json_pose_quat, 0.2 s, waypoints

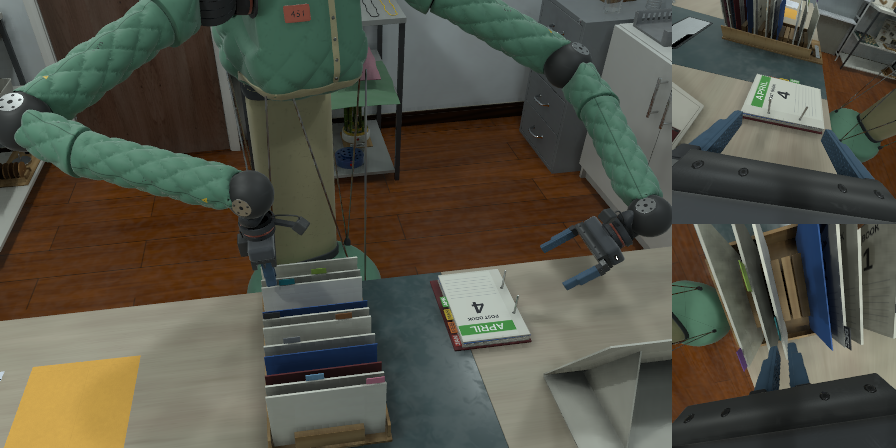R 694 -315 184, 2 8 -100, 97 -26 0, 12. L 857 282 127, -23 -81 -54, -96 27 0, 110. Base. Camera 1575 -504 1012, -74 28 -62, 38 92 -3
{"right": {"position": [0.694, -0.315, 0.184], "rotation": [0.024, -0.794, -0.607, -0.032], "gripper": 0.012}, "left": {"position": [0.857, 0.282, 0.127], "rotation": [0.382, 0.532, -0.698, 0.288], "gripper": 0.110}, "base": [0.000, 0.000, 0.000]}

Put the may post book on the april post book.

{"right": {"position": [0.694, -0.313, 0.161], "rotation": [0.024, -0.793, -0.607, -0.032]}}
